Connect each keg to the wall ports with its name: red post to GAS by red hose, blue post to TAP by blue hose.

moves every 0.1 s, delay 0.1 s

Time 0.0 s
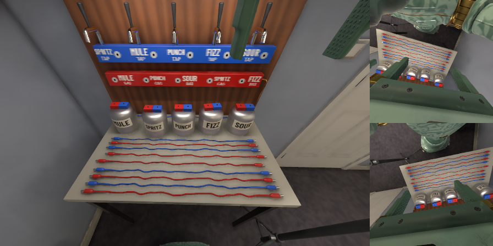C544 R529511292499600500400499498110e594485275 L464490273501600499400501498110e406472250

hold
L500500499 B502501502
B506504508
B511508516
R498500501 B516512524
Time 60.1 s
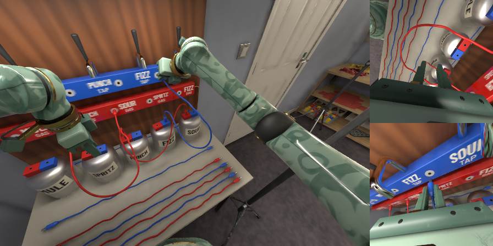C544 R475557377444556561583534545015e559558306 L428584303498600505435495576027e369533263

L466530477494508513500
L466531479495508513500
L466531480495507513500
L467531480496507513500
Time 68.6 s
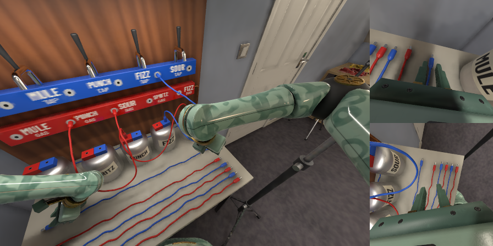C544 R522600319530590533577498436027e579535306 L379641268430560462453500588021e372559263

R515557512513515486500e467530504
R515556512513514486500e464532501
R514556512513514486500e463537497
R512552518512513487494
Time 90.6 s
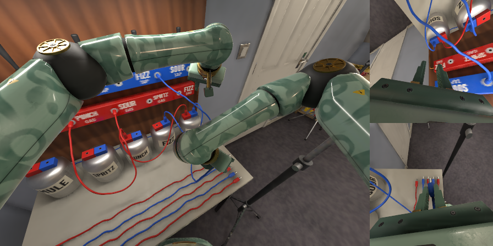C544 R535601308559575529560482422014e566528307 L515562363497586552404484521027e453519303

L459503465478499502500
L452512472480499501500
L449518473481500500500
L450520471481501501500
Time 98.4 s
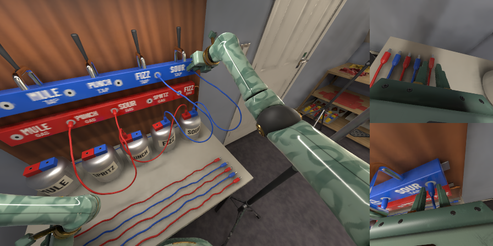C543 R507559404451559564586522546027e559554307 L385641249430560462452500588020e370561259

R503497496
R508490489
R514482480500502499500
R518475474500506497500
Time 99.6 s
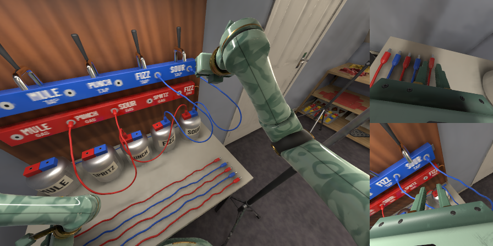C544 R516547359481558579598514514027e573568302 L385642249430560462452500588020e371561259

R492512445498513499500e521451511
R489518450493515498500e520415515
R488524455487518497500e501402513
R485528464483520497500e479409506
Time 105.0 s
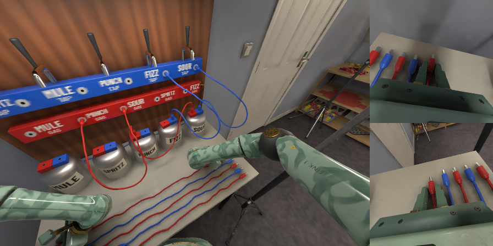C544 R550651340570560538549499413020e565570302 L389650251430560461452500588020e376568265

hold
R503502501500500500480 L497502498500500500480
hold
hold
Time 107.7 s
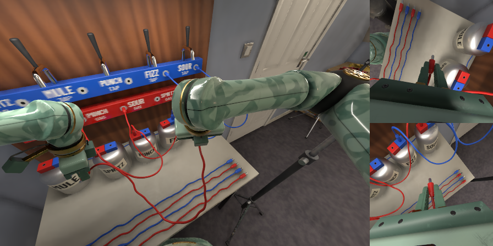C543 R508576318506589545599489509014e576534307 L423594293483598489439498579014e370537264

R480485559521480497500 L544465541515489485500
R481486559521481497500 L544469543516486485500
R481489560521481497500e494542493 L542474543517484487500
R481496561520482497500e498527494 L539478542517482488500
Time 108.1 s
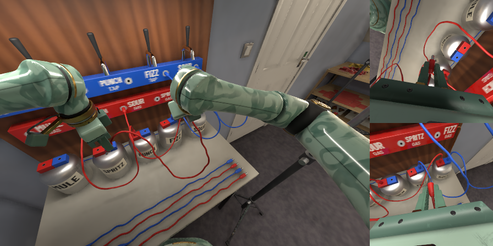C544 R500571342494574567592479532014e573552306 L441580310502600508427496569014e375532273

R483510559516486498500 L537481541517481489500
R487523556511490499500 L536482540517481489500
R497528555507494500500 L536482540518480489500
R510527554505496501500 L535486541517481489500
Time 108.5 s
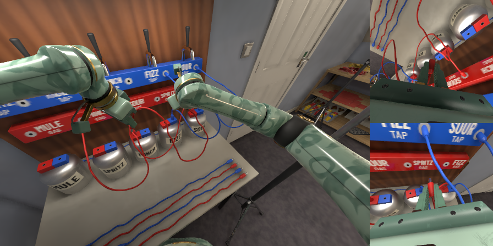C544 R494575367483560578584467543014e571560305 L455573327511594533411494546014e383530283

R524522550 L531501544515483491500
R530516544 L525520546512487493500
R527511535 L517537544508492495500
R519507524 L510546540505496497500
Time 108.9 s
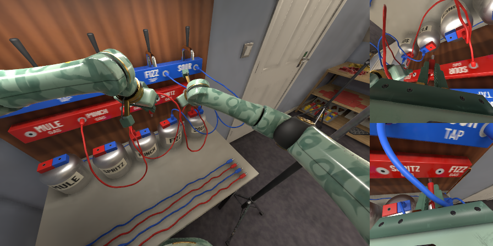C544 R501585388480557580583466545014e573561304 L468574345510584554403498522014e394533292

R509503512 L506548536503497498500
L506544532503498498500
L505534524
L504522516502499499500
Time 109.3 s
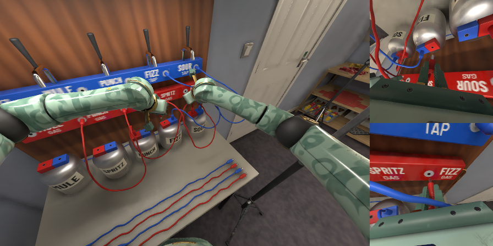C544 R506587394480556580583466545014e574561304 L471593361510581558401499517014e401546297

L502512508
L501506503
hold
L501500500
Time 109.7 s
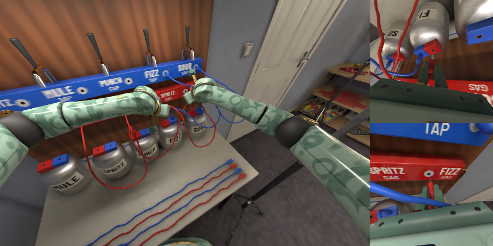C544 R506587394480556580583466545014e574561304 L472599366510580559401500516014e404551297

hold
hold
hold
hold
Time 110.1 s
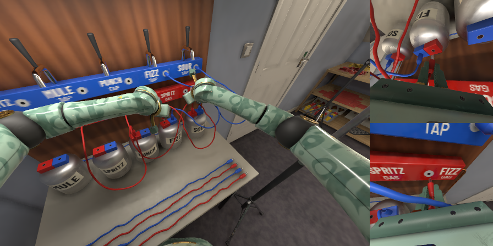C544 R506587394480556580583466545014e574561304 L472600366510580559401500516014e404551297

hold
hold
hold
hold
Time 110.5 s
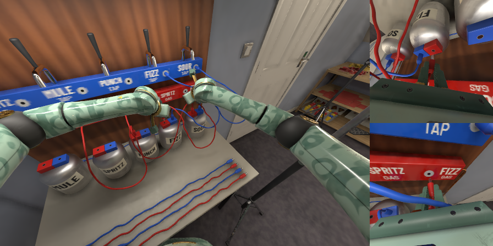C544 R506587394480556580583466545014e574561304 L472600366510580559401500516014e404551298

hold
hold
hold
hold
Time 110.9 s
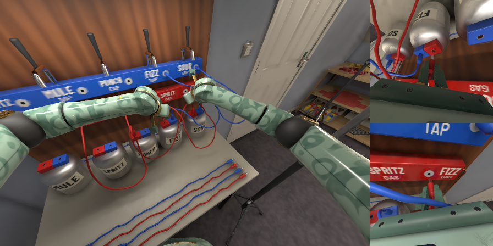C544 R506587394480556580583466545014e574561304 L472600366510580559401500516014e404551298

hold
hold
hold
hold
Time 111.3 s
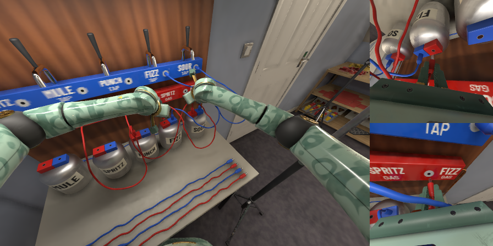C544 R506587394480556580583466545014e574561304 L472600366510580559401500516014e404551298

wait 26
R499501503 L500503500
R497502507 L500506501
R496501508 L500508501
R496500507 L501507500
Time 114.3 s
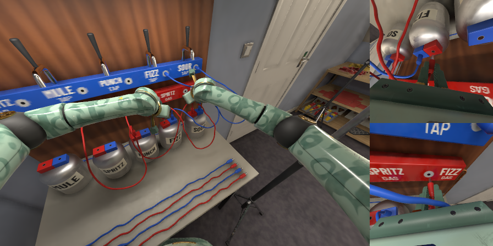C544 R506588396480557580583466545014e572560305 L472601366510580559401500516014e404552298

R496499506 L501506499
R496499506 L500506499
R496499507 L500507499
R496499507 L500508499
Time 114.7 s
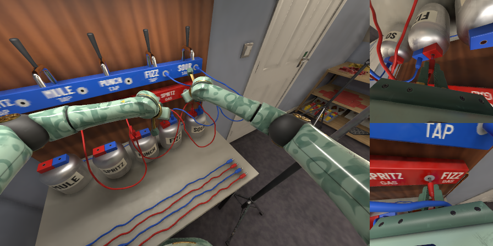C544 R504588399480557580583466545014e569560305 L472604366510580559401500516014e405553297

L499506500
hold
hold
R496499507 L500509500
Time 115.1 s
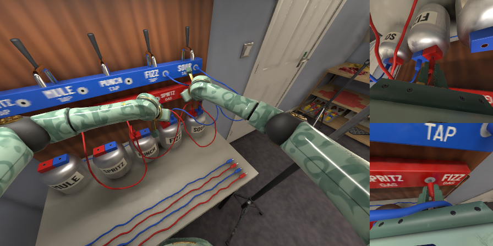C543 R503588400480557579582466545014e567559306 L472605366510579560401500516014e405555298

R494500512 L500514500
R493500515502500500500 L499517500
R492501517503499501500 L500521500
R493502516 L500520501
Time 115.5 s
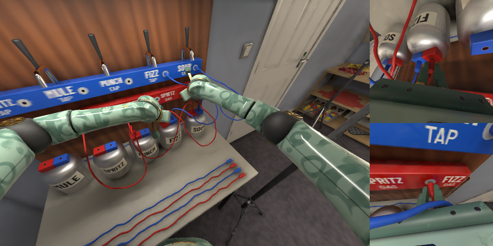C543 R502588403480557579582466545014e563558308 L472607367509578562401499516014e405556298

L500516501
hold
hold
R498502507 L500510501
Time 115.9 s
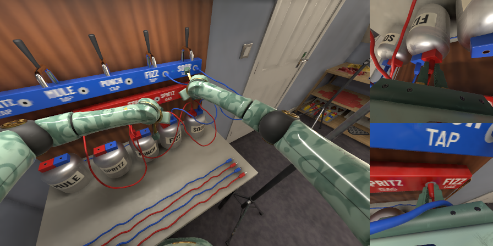C543 R501588404479557580582466545014e562558308 L471608367509578562401499516014e404557298

R500501503500500500500 L500504501
R501500500 L499500501
R501500499 L499498501
L499497501
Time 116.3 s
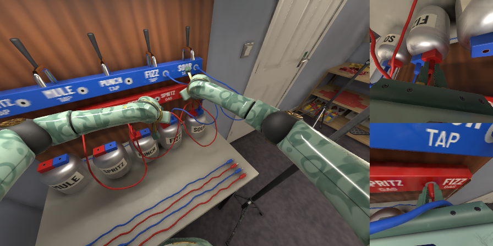C543 R502588402479557580582466545014e564558306 L472608366510580560401500517014e405556297

R501500499
hold
L499497501
L500499499500500500500
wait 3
R501500498500501500513 L501499499500500500513
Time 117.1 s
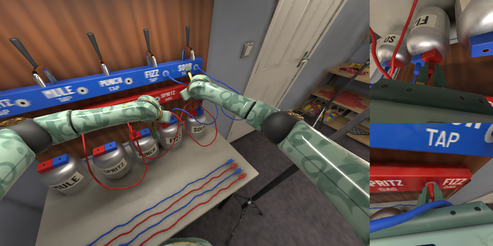C544 R502588402479556580582466545014e565558306 L472608366510580559401500517014e405556297

hold
hold
hold
R500500500
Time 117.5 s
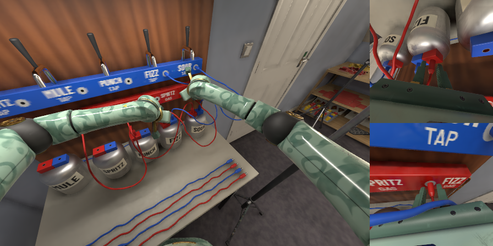C544 R502588402480556580583466545027e565558306 L472608366510580559401500517027e405556297

L498492495
L497482489
L496472481
L496467476
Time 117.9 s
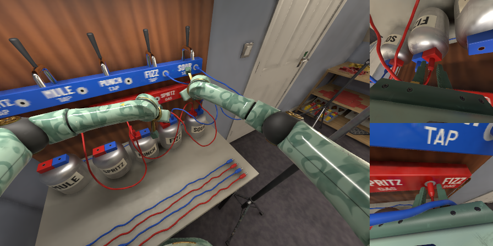C544 R502588402480556580583466545027e565558306 L472604363510580559401500517027e403554296

L495459470498501501500
L494453465497501502500
L495450461497502502500
R500499498 L496452459496503502500
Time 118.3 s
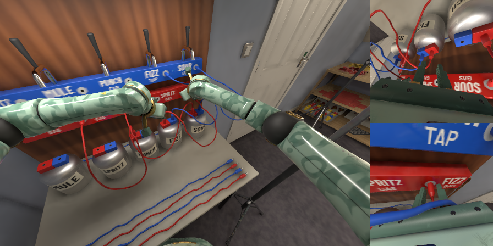C544 R502588402480556580583466545027e565558306 L470588352510581558402499518027e397545294

R502495492 L503464453492505504500
R504490482 L512481445486508507500
R503491472 L521496439482512510500
R498496464 L524506439480514511500
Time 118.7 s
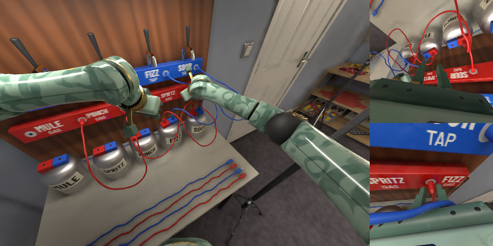C544 R503586399480556580583466545027e569559305 L471573332510587548403497525027e396531293

R488496461 L524511439479514511500
R480491462499500499500 L521513439479513511500
R478485462 L513517441479513512500
R482481460498501500500 L504521444479513512500
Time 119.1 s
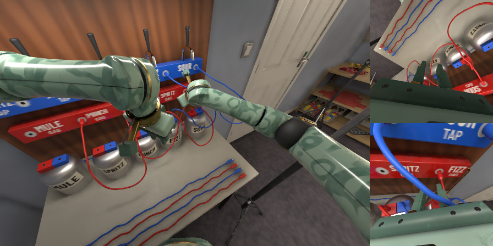C544 R499584384480556580583466545027e573562304 L480577308502598521411493545027e407522298

R489479459497502501500 L492527449479513513500e520509509
R496478459497503500500e498497501 L480534454480512514500e512519508
R503479458495505500500 L468538461482511515500e502525506
R508483457493507501500 L460540468484510515500
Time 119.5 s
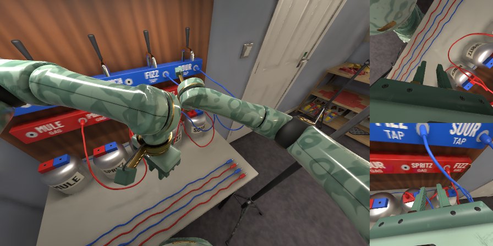C543 R494576367481558579584468544027e572561304 L478588287485599494422492562027e416525302

R512487456490510502500 L456539472486509514500
R514496454488512502500 L456539473487509514500
R514502454487513502500 L456540473487509514500e492533498
R514507457486514501500 L457538475487508514500e493533497
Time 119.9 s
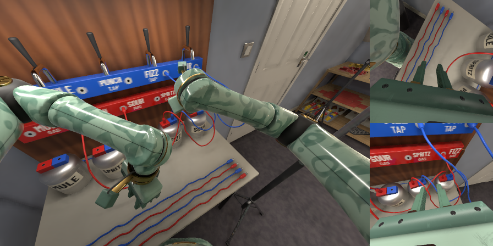C544 R499570348489568573590476537027e573559305 L460604274464590477433492574027e413535302

R510506472489510501500 L470526483491505510500e495523497
R505503488
R502500497 L499501499500501501500
hold
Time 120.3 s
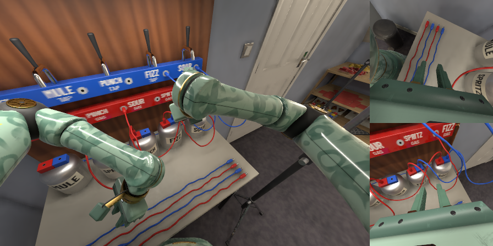C544 R502572337496576564594482528027e574553306 L448616267450581469440494580027e411546301

hold
R505504483494506501500 L482515490495503505500
R511508465489512502500 L464530479491506509494
R514510457486514502500 L454534472490506510500e483533487
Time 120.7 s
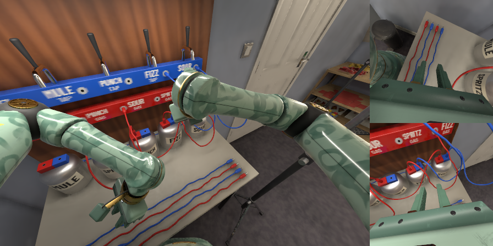C544 R503573334497579562595483525027e574550306 L445618265447578468442494581027e410547301

R514510457486515502500 L454530470492505508500e478532482
R516512458486516502500 L453528468494505507500e473529478
R516515460487516501500 L453526467496504505500e470526473
R518520466490517501500 L456523468497503504500e465525465
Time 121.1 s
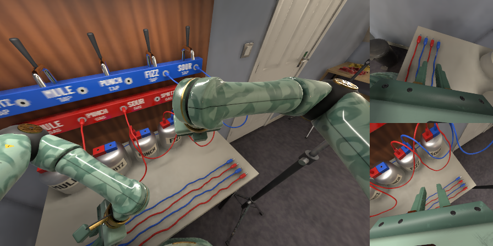C544 R509577317505588546599490508027e577536307 L426631253435567463450498586021e402561294

R519524473493519500500 L459521471497502504500e466522463
R520529482497520499500 L468516477497502503500e473516467
R521533490501519498500 L478511484498502502500e480512473
R521535500504518497500 L490505492
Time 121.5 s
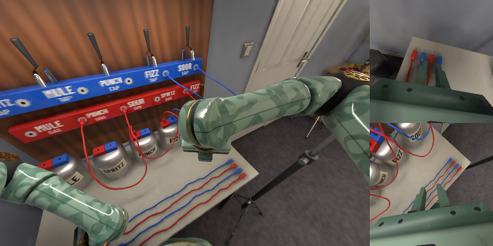C543 R516587306515592535598490483027e578533306 L409640241430561462453500588021e388570280

R521536506507517496500 L497502498
R519536511509516495500e496517502 L500500500
R519536514510516495500
R519536515511516495500
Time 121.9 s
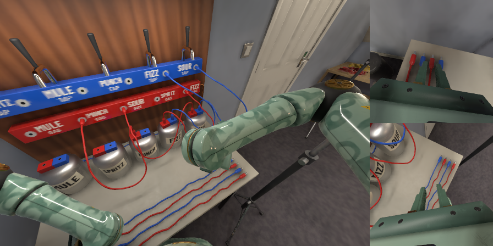C544 R525602308529588538590488458027e577539307 L406641239429560463454500589021e385571276

R519534515511515494500
R523534516511515494500
R529532516511516494500e500520498
R540530517512517494500
